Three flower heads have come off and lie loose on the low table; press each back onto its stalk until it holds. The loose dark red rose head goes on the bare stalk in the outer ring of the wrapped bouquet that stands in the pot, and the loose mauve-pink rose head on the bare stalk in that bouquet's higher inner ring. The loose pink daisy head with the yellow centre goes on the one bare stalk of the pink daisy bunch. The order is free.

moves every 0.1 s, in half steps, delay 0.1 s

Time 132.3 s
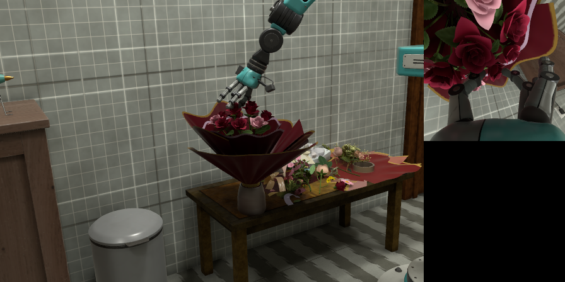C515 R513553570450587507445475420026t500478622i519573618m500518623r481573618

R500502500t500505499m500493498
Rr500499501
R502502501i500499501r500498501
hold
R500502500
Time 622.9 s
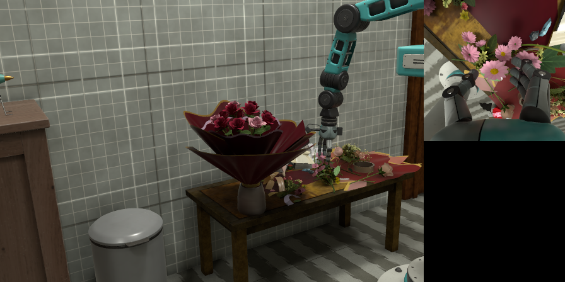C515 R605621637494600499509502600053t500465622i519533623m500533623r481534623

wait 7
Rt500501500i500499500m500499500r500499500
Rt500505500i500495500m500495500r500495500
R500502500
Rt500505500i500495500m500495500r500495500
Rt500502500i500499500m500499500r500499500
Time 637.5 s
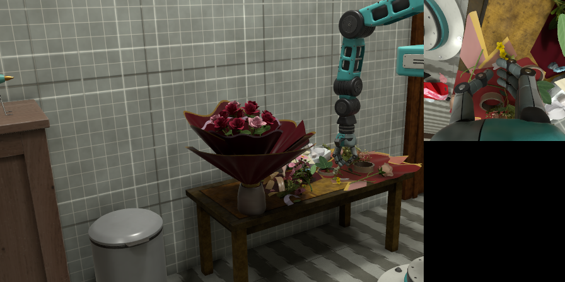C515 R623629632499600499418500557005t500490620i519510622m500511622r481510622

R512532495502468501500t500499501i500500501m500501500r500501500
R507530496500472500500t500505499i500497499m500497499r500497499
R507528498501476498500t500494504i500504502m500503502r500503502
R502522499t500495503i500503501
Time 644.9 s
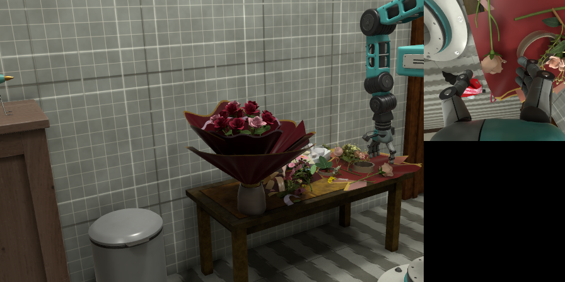C515 R662627639509599509462495592073t500455622i519544624m500543624r481544623

R502504501
hold
hold
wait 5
R502514501
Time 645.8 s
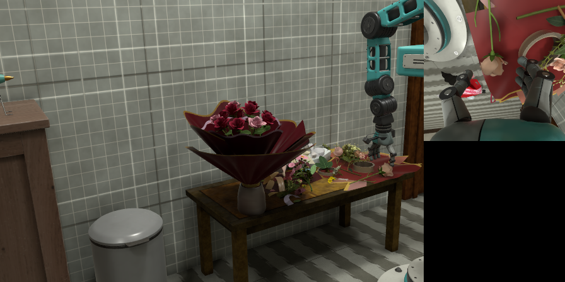C515 R663629640509599509462495592073t500455622i519544624m500543624r481544623

R504530501501502498500
R504536501
R503534503502500501500
R503526503
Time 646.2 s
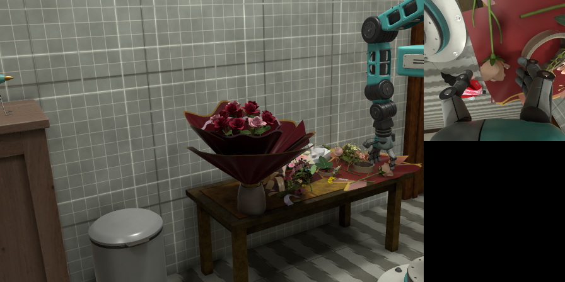C515 R663634640510599509463495593073t500455622i519544624m500543624r481544623

R501520502
hold
hold
R500500500
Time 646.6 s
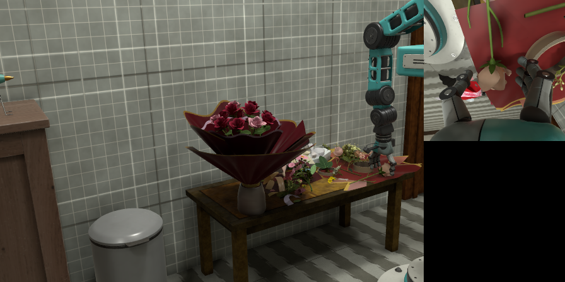C515 R664639640509599510463494593073t500455622i519544624m500543624r481544623

hold
Rt500503500i500499500m500500499r500499500
Rt500506500i500496500m500496500r500495500
Rt500510500i500493500m500493500r500492500
Rt500511500i500490500m500490500r500489500
Ri500489500m500489500r500489500
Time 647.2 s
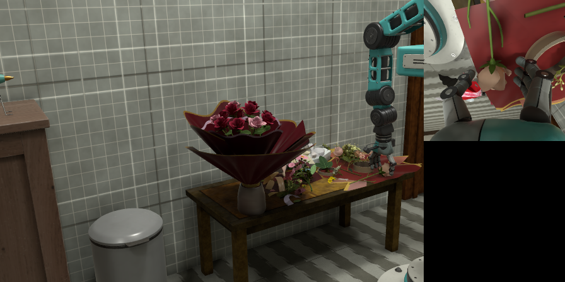C515 R664639640509599510463494593063t500461622i519539624m500539623r481539623

Ri500496500m500495500r500495500
Rt500504500i500495500m500495500r500495500
Rt500495500i500500499m500499500r500499500
Rt500498499i500498499m500497499r500498499
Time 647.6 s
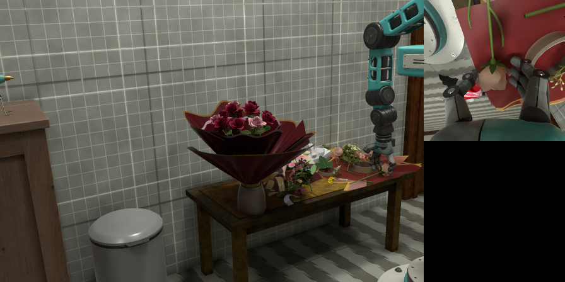C515 R664639640509599510463494593051t500466622i519532624m500533623r481531623

Rt500503499i500497499m500496499r500497499
Rt500509499i500493500m500492499r500493499
Ri500493500r500493500
Ri500494500m500492500r500493500
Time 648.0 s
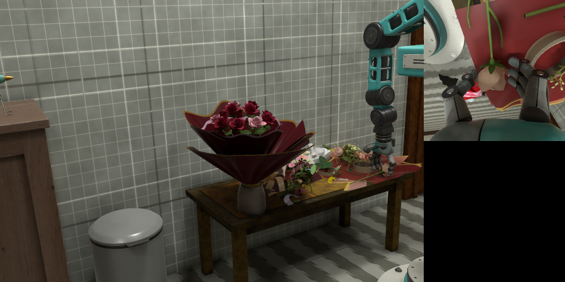C515 R664639640509599510463494593050t500466622i519528623m500530623r481529623

Rt500509499i500496500r500492500
Ri500497500m500491499r500492499
Rm500492499
Rt500508499r500493499
Rt500507499i500501500m500493499r500494499
Rt500506499m500494499r500495499
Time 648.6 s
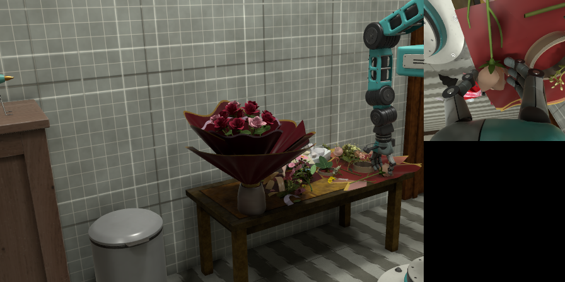C515 R664639640509599510463494593049t500465622i519523623m500529623r481528623

Rt500505500
R500496500501500498500i500501500
R500490500501500496500
R500486500502500494500t500508499
R498486499t500510499i500499500m500494499r500494499
R496484499501500496500m500493499
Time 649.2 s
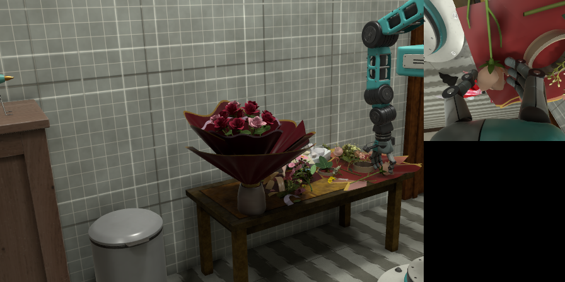C515 R664637640512599511462494592049t500465622i519524623m500529623r481528623

R496482501
R498490501t500509499
Rt500508499m500494499
Rt500507499r500495499
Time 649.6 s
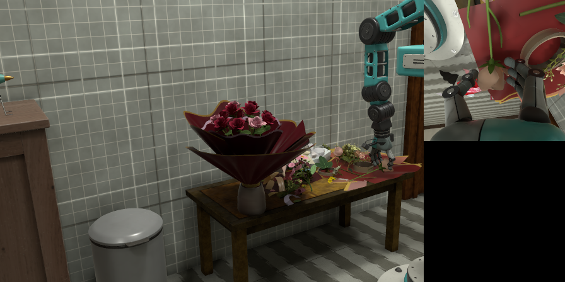C515 R663634640514598512462494592049t500465622i519523623m500529623r481528623

R500500500i500501500
Rt500506499
hold
Rt500507499
hold
Rt500509499i500499500
R498498499
R490490497501498496500
R481484494503494490500t500508499
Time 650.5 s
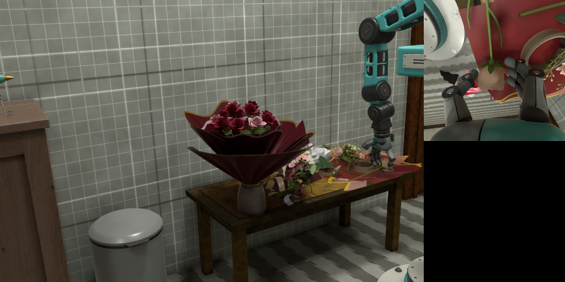C515 R663633640514598512462494592049t500465622i519523623m500529623r481528623

R465486492502492492500
R451492488501492496500t500507500
R451496490501492498500i500501500
R459498492500490500500
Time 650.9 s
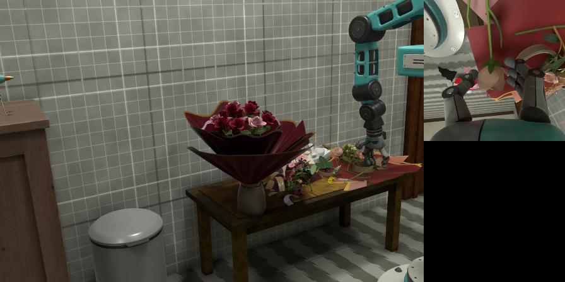C515 R655631638518597514457495590049t500465622i519523623m500529623r481528623

R460500493500490500500
R460500495500492500500
R459500496500490500500t500509499i500499500
R459500496500488500500r500494499
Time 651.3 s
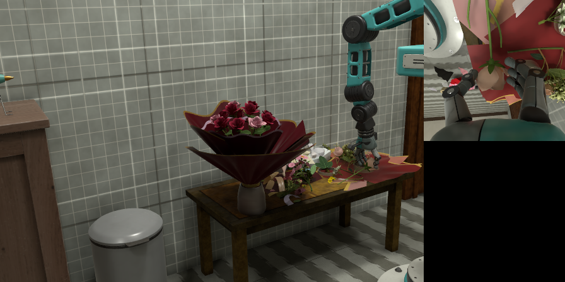C515 R646631637517597515450495587049t500465622i519523623m500529623r481528623

R461500497499490502500
R459500498499490502500
R458500500500486500500
R458500500500484500500t500507499r500495499
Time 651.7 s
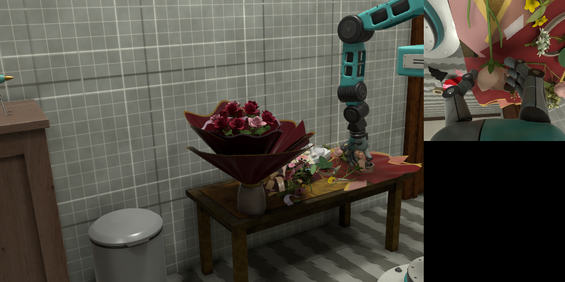C515 R637631636515597517443495582049t500465622i519523623m500529623r481528623

R460500503500484500500
R460500503500484500500i500501500
R462502503500484500500
R465502504500484500500
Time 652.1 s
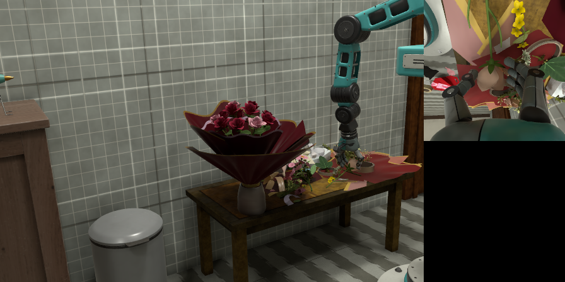C515 R627631636513597518433495574049t500465622i519523623m500529623r481528623

R465500504500484500500
R465500506500484500500
R460502507499478502500
R455502510499472502500
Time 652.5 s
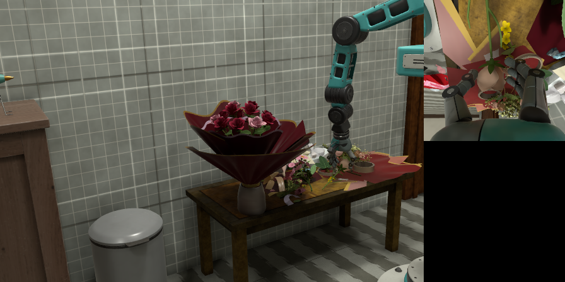C515 R619631638511597520424495565049t500465622i519523623m500529623r481528623

R459504513499472502500
R467506513499474502500
R475508514498472501500
R482510511498472501500t500508499
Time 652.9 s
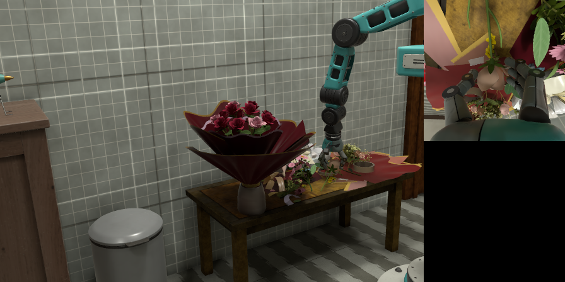C515 R611632640505598521412494547049t500465622i519523623m500529623r481528623

R489512509495476503500
R492512506495482503500
R494508505498490501500
hold
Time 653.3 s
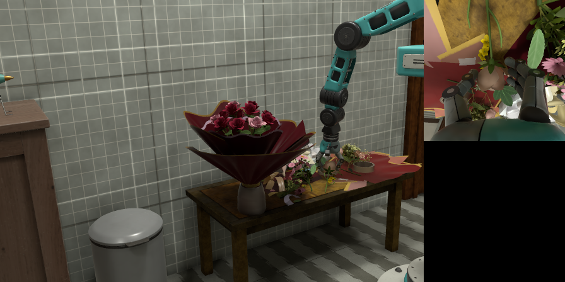C515 R608635642501598518406495532049t500465622i519523623m500529623r481528623

hold
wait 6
R500506500498498501500
R499510502495498503500
R499510502496500501500
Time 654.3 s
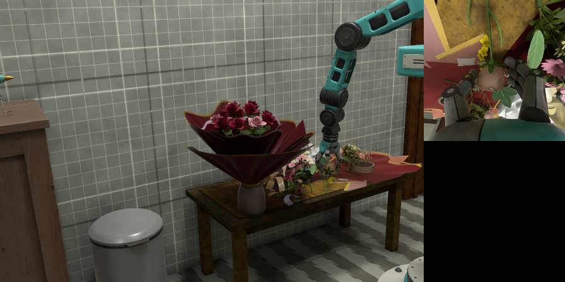C515 R608635642500599517405494531049t500465622i519523623m500529623r481528623

R498510499496500501500
R500512500
R501514498498500501500
hold
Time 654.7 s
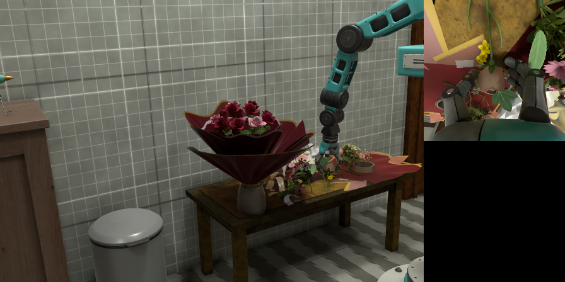C515 R608637643499599514405495531049t500465621i519523623m500529623r481528623

hold
hold
R503510497t500504500m500496500r500496500
Rt500499500m500499500r500499500
Ri500501500m500501500r500501500
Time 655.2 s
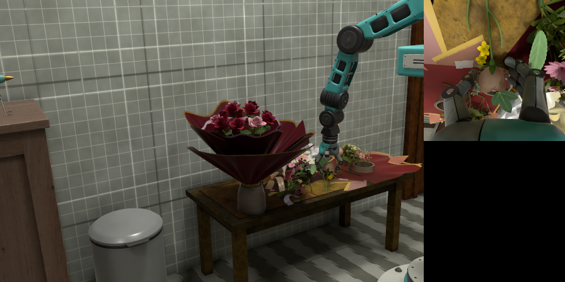C515 R608637643499599514405495532050t500465621i519523623m500530623r481529623

Rt500499500
Rt500499500i500502500m500501500r500501500
Ri500502500m500502500r500501500
Rt500495500i500506500m500505500r500505500
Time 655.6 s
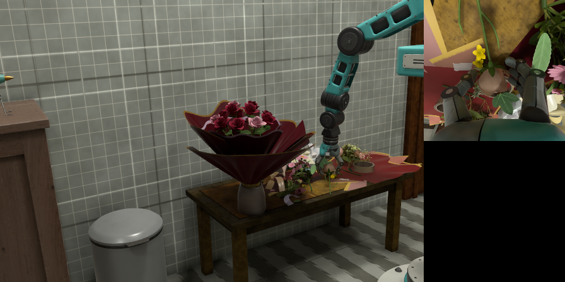C515 R608638642499599514405495532052t500464621i519524623m500531623r481531623

Ri500510500m500506500r500506500
Rt500497500i500511500
Rt500499500
Rt500501500
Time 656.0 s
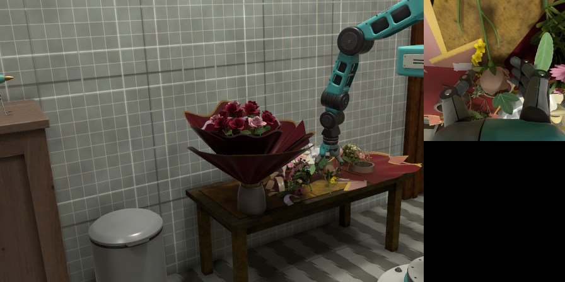C515 R608638642499599514405495532061t500460621i519534623m500536623r481536623

hold
R502500501
hold
R502500499
